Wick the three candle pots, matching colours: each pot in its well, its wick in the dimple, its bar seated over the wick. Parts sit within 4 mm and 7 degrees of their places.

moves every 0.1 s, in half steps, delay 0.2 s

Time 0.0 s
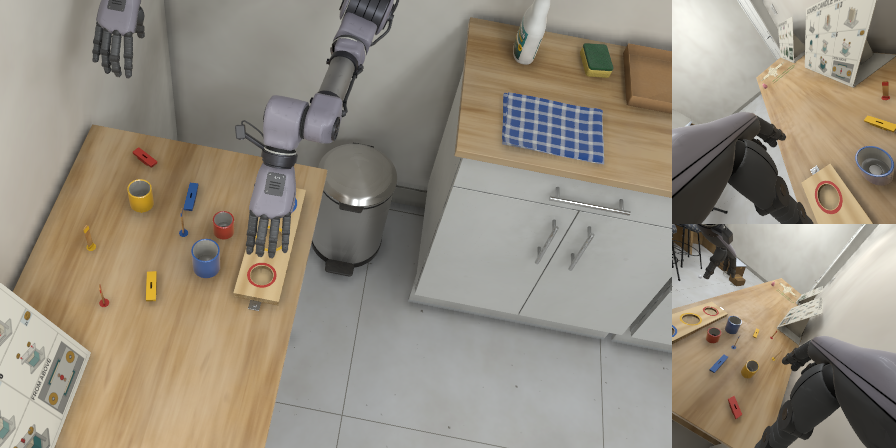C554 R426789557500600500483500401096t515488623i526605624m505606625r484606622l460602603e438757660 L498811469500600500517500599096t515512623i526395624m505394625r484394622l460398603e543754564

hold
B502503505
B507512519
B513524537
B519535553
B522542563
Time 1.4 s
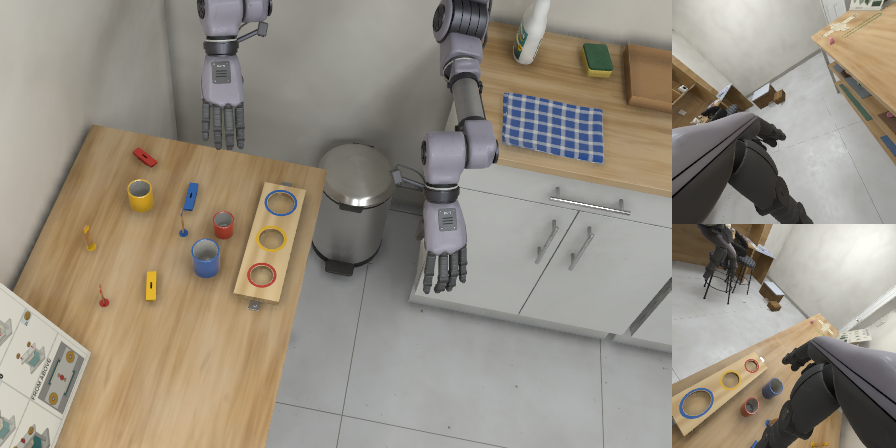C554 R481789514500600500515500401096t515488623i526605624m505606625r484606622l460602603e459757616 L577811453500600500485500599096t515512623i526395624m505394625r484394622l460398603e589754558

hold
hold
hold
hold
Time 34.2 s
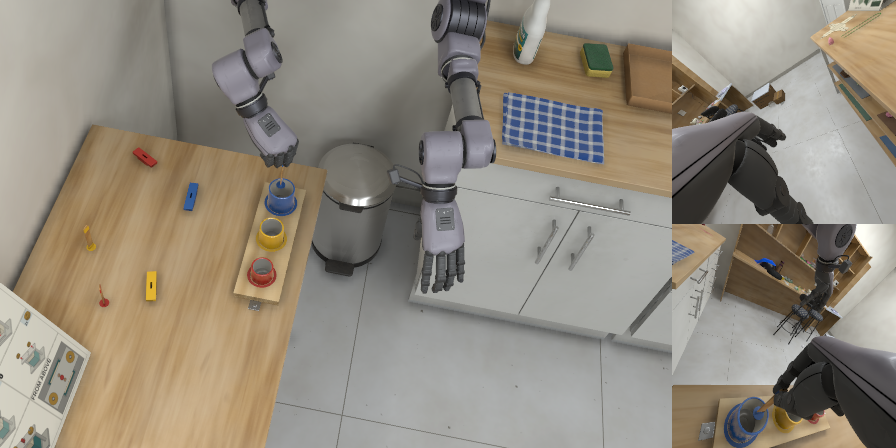C554 R507821517509600499573492432000t514541624i521551626m505545562r488542556l472540552e479765612 L575811454500600500485500599096t515512623i526395624m505394625r484394622l460398603e589754558

hold
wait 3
R499510502499492496500
R497526505499486494500t504509497r500501500l500501499
R495546503499488496500
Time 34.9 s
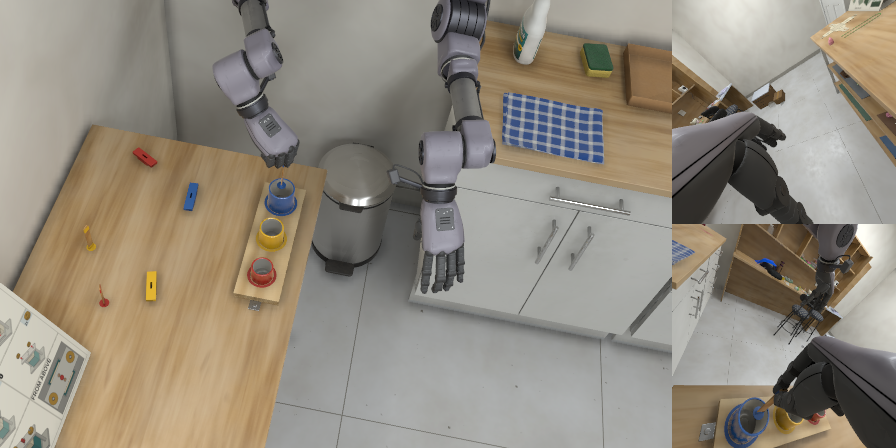C554 R507821517509600499573492433000t514541624i521551626m505545562r488542556l472540552e480765612 L575811454500600500485500599096t515512623i526395624m505394625r484394622l460398603e589754558

R499562502
R500568502
R502560500
R500540498
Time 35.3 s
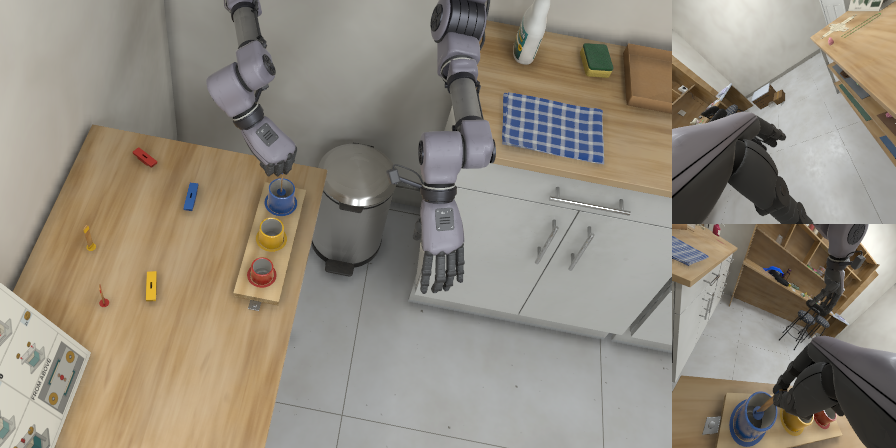C554 R506830518512599499578490438000t515541624i521551626m505545562r488543556l472541551e477765609 L575811454500600500485500599096t515512623i526395624m505394625r484394622l460398603e589754558

R500524500
hold
hold
hold
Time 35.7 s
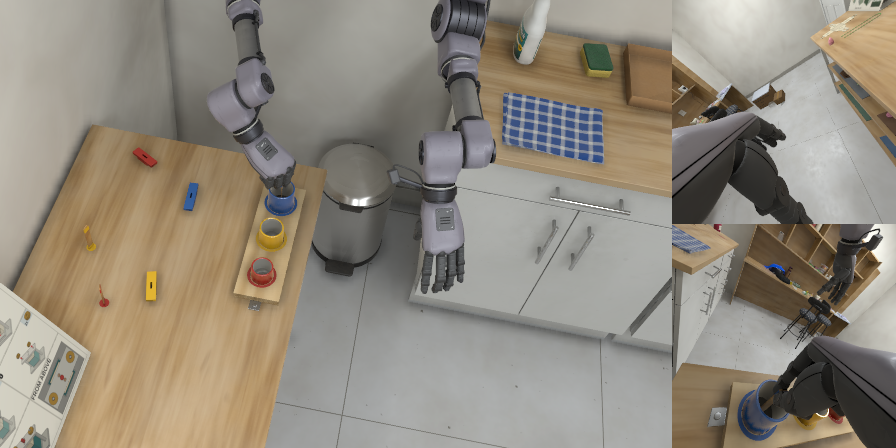C554 R506839518512599499578490438000t515541624i521551626m505545562r488543556l472541551e478766606 L575811454500600500485500599096t515512623i526395624m505394625r484394622l460398603e589754558

R500502500500498500500t502507498i499493498
R500502500500494500500t501502499i500498499
R500502500500492500500t500499500i500500499
R500502500500492500500i500501500
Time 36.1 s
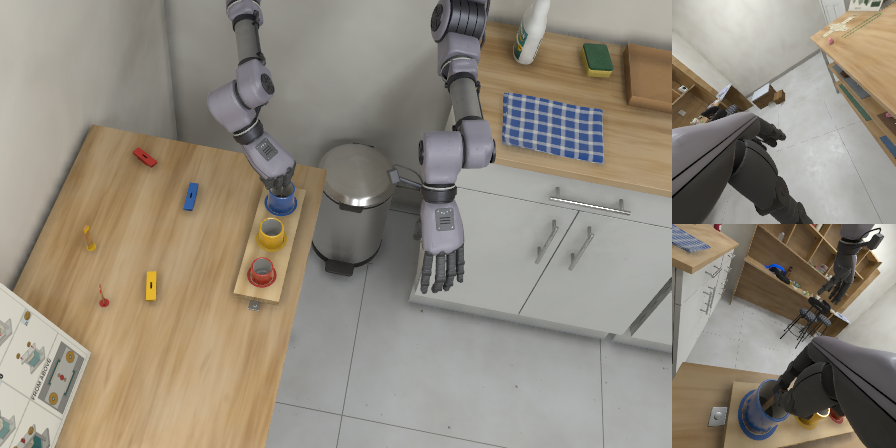C554 R506839518512599499578490438000t515541624i521551626m505545562r488543556l472541551e478766606 L575811454500600500485500599096t515512623i526395624m505394625r484394622l460398603e589754558

R500500500500494500500t500499500
R500500500500494500500t500499500i500501500
R500500500500494500500t500497500i500502500
R500498500500494500500t501494500i501507500m500499503r500499503l500499502
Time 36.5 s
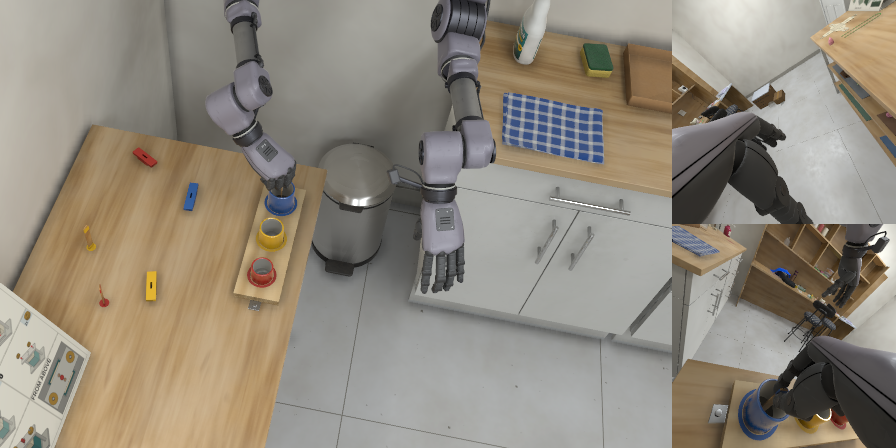C554 R506839518512599499581490443000t514539624i521553626m505545562r488543556l472541551e477766605 L575811454500600500485500599096t515512623i526395624m505394625r484394622l460398603e589754558

R500490500500496500500t501491500i501509500m500499506r500499505l501498505
R500480500t501494500r500499505l501497506
R500464500t500497500m500500506r500499505l501498506
R500452500m500500506r500499504
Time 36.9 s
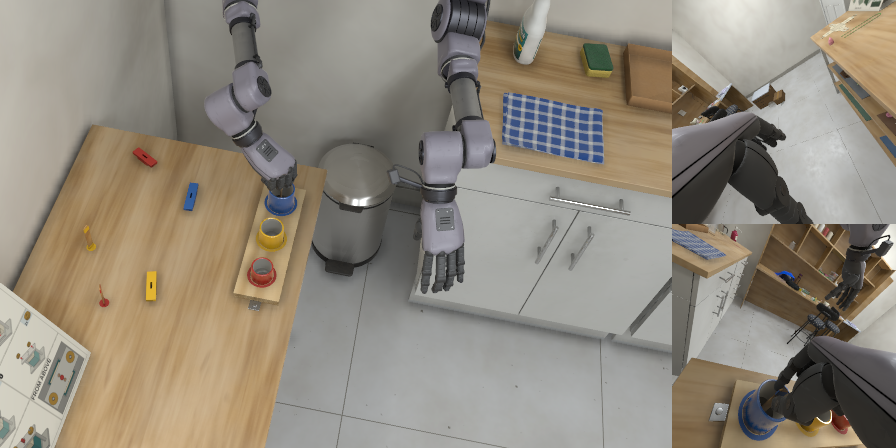C554 R506839518512599500584490446002t515534624i521559626m505544565r488542559l472539553e477766604 L575811454500600500485500599096t515512623i526395624m505394625r484394622l460398603e589754558

R500448500m500500505r500498504
R500452500m500500503l500500501
R500470500l500500501
R500490500m500500501r500500501
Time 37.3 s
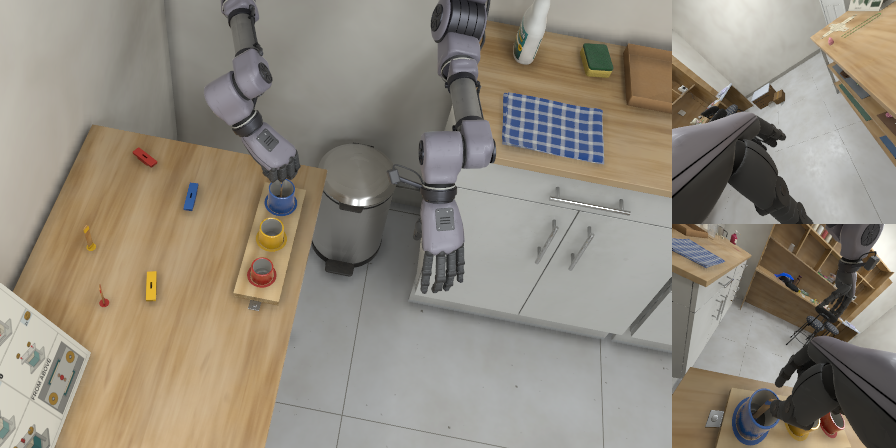C554 R506830518512599500584490446007t515530624i522562626m505543573r489541564l473537558e475765607 L575811454500600500485500599096t515512623i526395624m505394625r484394622l460398603e589754558

hold
R500500500
hold
B507498500
B520496500
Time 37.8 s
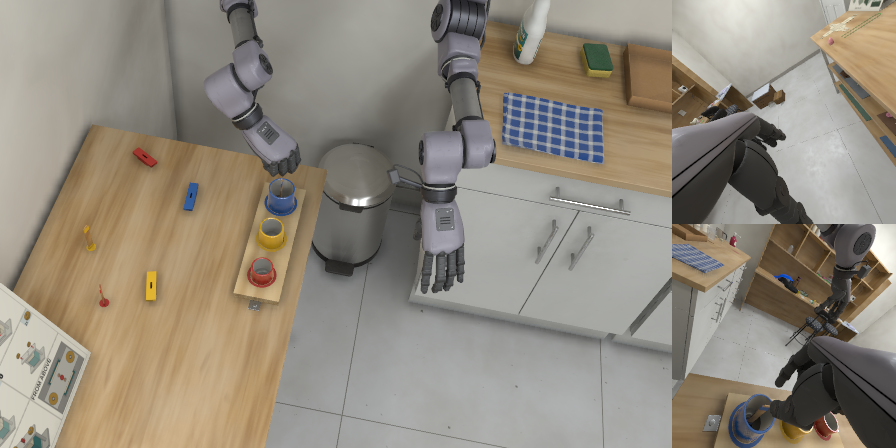C554 R506826518512599500584490446007t515530624i522563626m505544574r489540566l473537559e474765607 L575811454500600500485500599096t515512623i526395624m505394625r484394622l460398603e589754558

B535493500
B547491500
B555489500
B561488500
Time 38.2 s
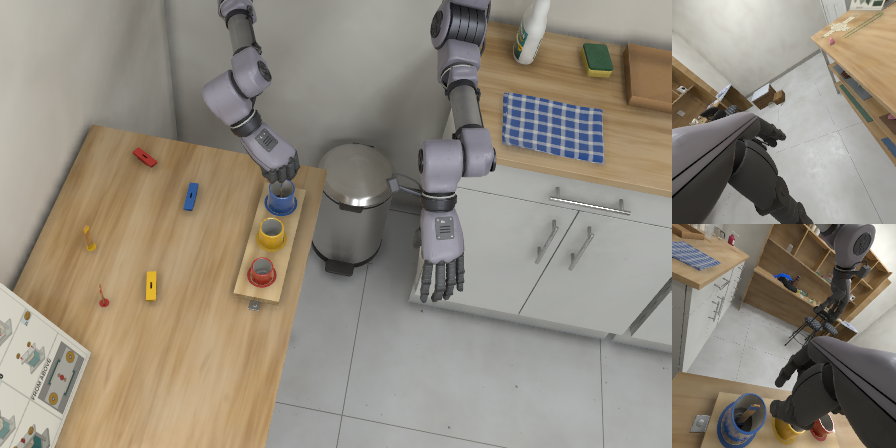C554 R506826511512599500583490446007t515530624i522563626m505544574r489540566l473537559e474765600 L575811446500600500485500599096t515512623i526395624m505394625r484394622l460398603e588754550

B561488500
B556489500
B549491500
B538493500
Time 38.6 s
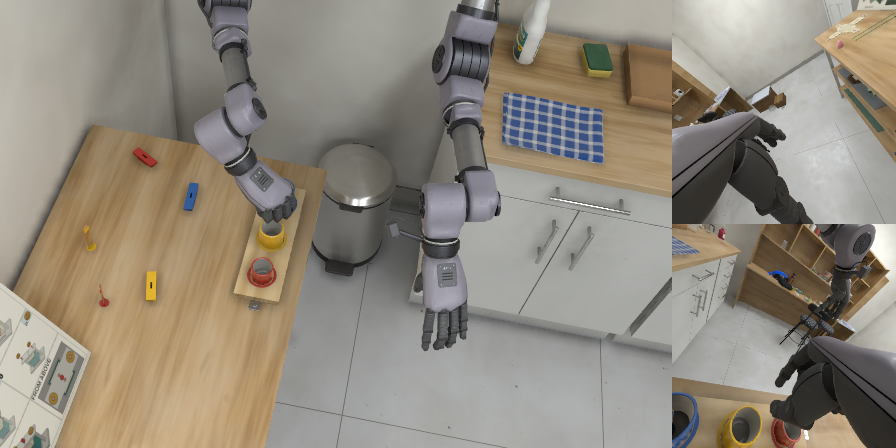C554 R505826485512599500584490446007t515530624i522563626m505544574r489540566l473537559e473765575 L574811421500600500485500599096t515512623i526395624m505394625r484394622l460398603e587754525

B526495500
B511497500
hold
hold
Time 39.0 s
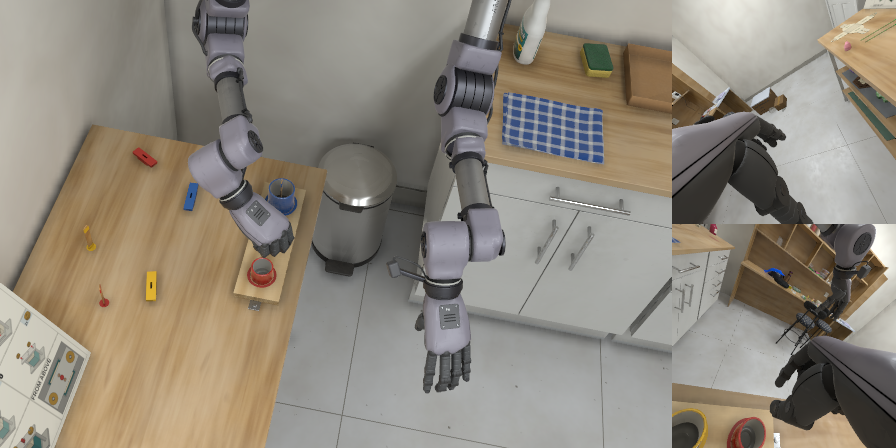C554 R504826467512599500584490446007t515530624i522563626m505544574r489540566l473537559e472765557 L573810403500600500485500599096t515512623i526395624m505394625r484394622l460398603e586754508

hold
hold
hold
hold
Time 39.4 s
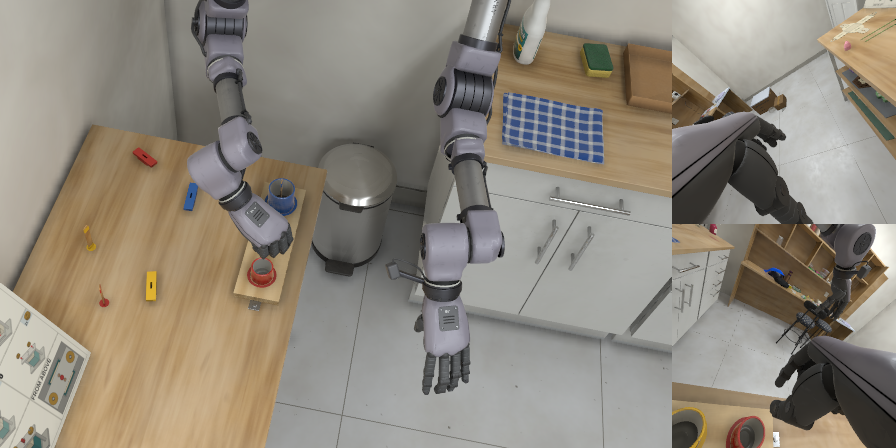C554 R504826468512599500584490446007t515530624i522563626m505544574r489540566l473537559e472765557 L573811403500600500485500599096t515512623i526395624m505394625r484394622l460398603e586754508

R487500497500512500500
R472500494500528500500
R451500493500544500500
R440500491500556500500
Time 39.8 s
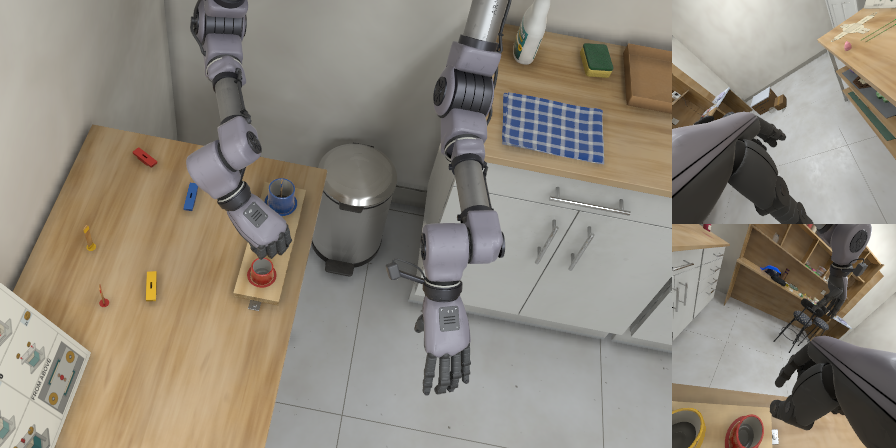C554 R502826467512599499580490441007t515530624i522563626m505544574r489540566l473537559e471765558 L573811403500600500485500599096t515512623i526395624m505394625r484394622l460398603e586754508

R436500490500564502500
R436500488500564502500
R436500488499564502500
R434500489499564502500
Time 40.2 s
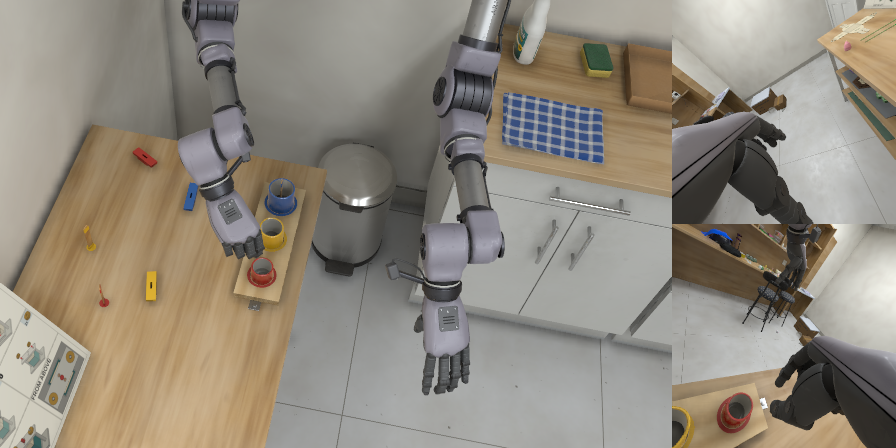C554 R490826465511599496551491414007t515530624i522563626m505544574r489540566l473537559e467762564 L573811403500600500485500599096t515512623i526395624m505394625r484394622l460398603e586754508

R436500488499564502500
R436500488500564502500
R436500488500564502500
R436502488500564502500
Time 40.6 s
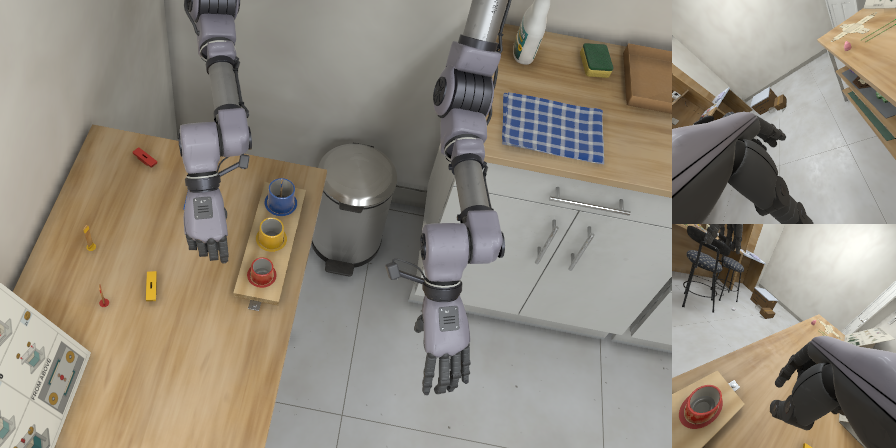C554 R476826462507599491508491401007t515530624i522563626m505544574r489540566l473537559e467760569 L573811403500600500485500599096t515512623i526395624m505394625r484394622l460398603e586754508

R435502486500564502500
R435500486499566502500
R435498486499566502500
R435500486500564502500
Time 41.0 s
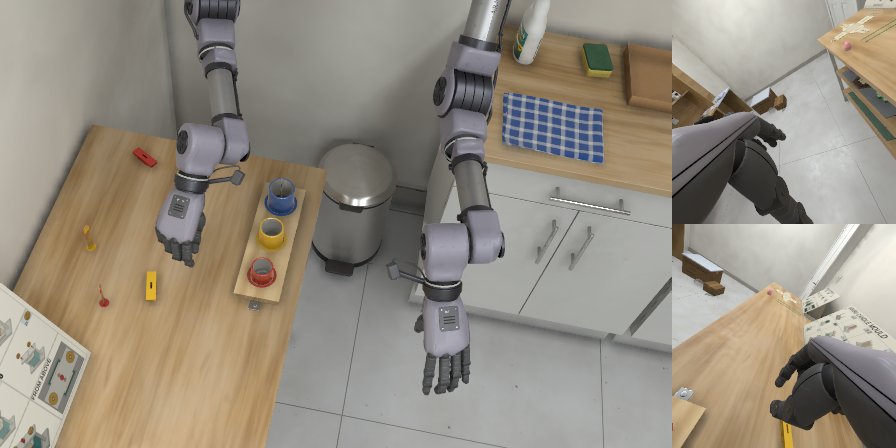C554 R462826460503599490463492407007t515530624i522563626m505544574r489540566l473537559e467761567 L573811403500600500485500599096t515512623i526395624m505394625r484394622l460398603e586754508

R433500485502564501500
R433500487502564501500
R436502488500564502500
R435504486500564502500
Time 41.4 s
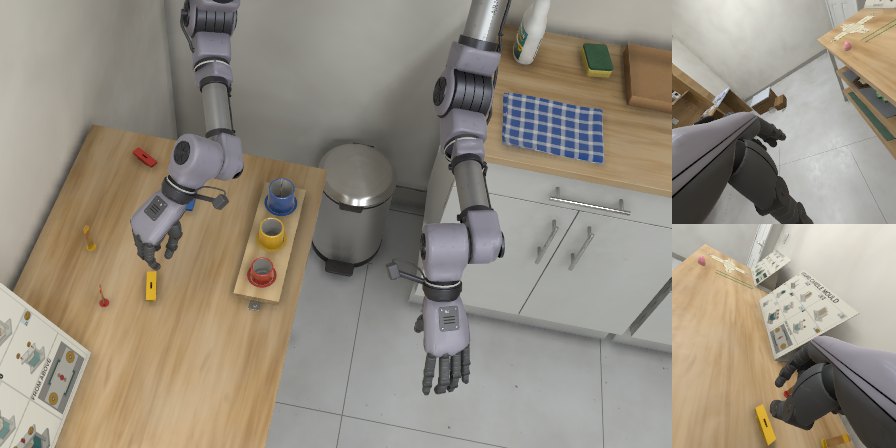C554 R449826457498599490426492434007t515530624i522563626m505544574r489540566l473537559e466763560 L573811403500600500485500599096t515512623i526395624m505394625r484394622l460398603e586754508

R433506485502566501500
R435508486502564500500
R438514488502564500500
R438520488502564501500
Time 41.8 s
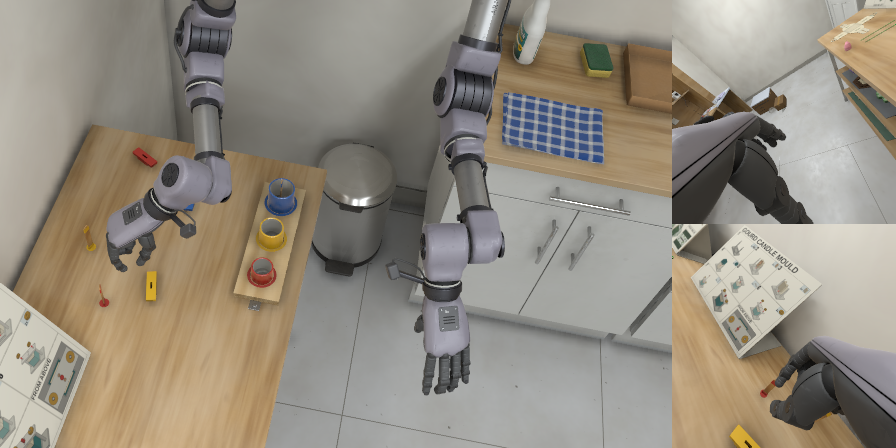C554 R435827454494600492404492473007t515530624i522563626m505544574r489540566l473537559e465765547 L573811403500600500485500599096t515512623i526395624m505394625r484394622l460398603e586754508

R443528486502564501500
R452536488502562500500
R468542493500548500500
R483538496500530502500
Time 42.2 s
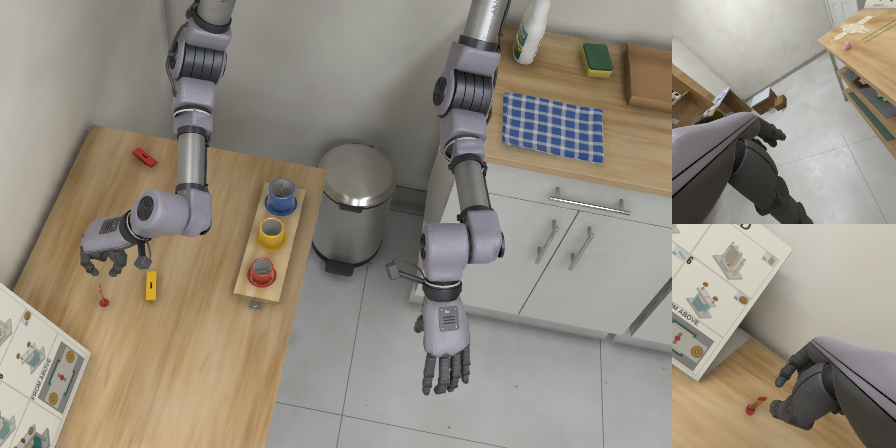C554 R422832452492600496402492518007t515530624i522563626m505544574r489540566l473537559e463765530 L573811403500600500485500599096t515512623i526395624m505394625r484394622l460398603e586754508

R496524501502514501500
R500508500
R500500500500500500500
hold
